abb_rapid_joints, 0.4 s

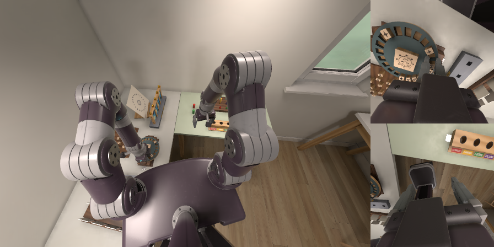R joints 4 7 34 113 0 25 -4, 358 -208 1009, 0 0 -100, 0 -100 0, 94. L joints -6 30 35 128 0 -14 -91, 270 166 887, 0 0 -100, -99 13 0, 16. Torso joints 786. Base. Camera 8 -15 1646, 50 -12 -86, -23 -97 0
T_ROB_R: MoveAbsJ [3.7,7.2,34.2,113.4,0.0,25.2,-3.7], vmax, fine, tool0;
T_ROB_R: g_MoveTo 94.0;
T_ROB_L: MoveAbsJ [-6.3,30.0,35.0,128.4,0.3,-13.6,-91.2], vmax, fine, tool0;
T_ROB_L: g_MoveTo 16.0;
Set_torso [785.8];
Set_base [0.0,0.0,0.0];

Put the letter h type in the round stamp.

T_ROB_R: MoveAbsJ [3.7,7.1,34.3,113.5,0.0,25.2,-3.8], vmax, fine, tool0;
T_ROB_L: MoveAbsJ [-5.8,30.3,35.3,128.3,-0.9,-14.1,-90.7], vmax, fine, tool0;
T_ROB_L: g_MoveTo 0.0;
Set_base [0.0,0.1,0.0];
